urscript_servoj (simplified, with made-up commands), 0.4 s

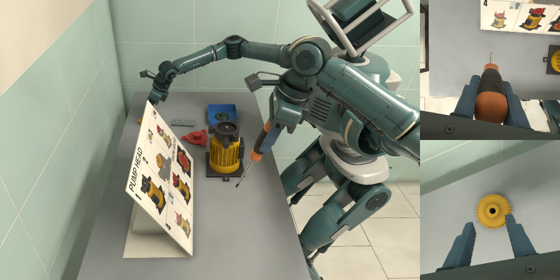R joints 83 51 -94 68 -108 58 42, 636 -415 68, 43 -13 -89, -31 -95 -1, 42. L joints 145 63 -109 108 -64 98 26, 397 291 383, 26 -9 -96, -33 -94 0, 29. Torso joints 321. Base. Camera 644 824 808, -18 -78 -59, -98 20 3
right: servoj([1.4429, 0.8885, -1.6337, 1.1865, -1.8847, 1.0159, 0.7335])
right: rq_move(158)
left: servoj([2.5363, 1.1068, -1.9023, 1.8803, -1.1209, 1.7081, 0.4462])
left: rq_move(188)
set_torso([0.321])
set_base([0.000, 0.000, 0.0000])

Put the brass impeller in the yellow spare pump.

right: servoj([1.4283, 0.8749, -1.6324, 1.1515, -1.8781, 0.9980, 0.7147])
left: rq_move(255)
